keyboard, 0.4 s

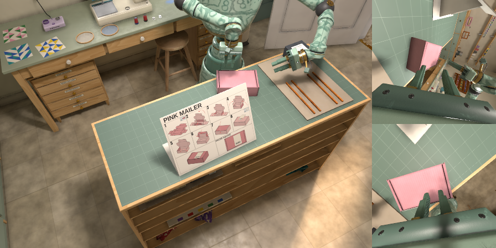R 180 1058 1138, -3 99 -15, -100 -1 8, 22. L 416 1066 1121, -90 42 -7, -42 -91 -3, 40. Base. Camera 1220, -3 81 59, 100 4 0

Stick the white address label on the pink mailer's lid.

R> a31 s5 e2 B -10 13 1.6
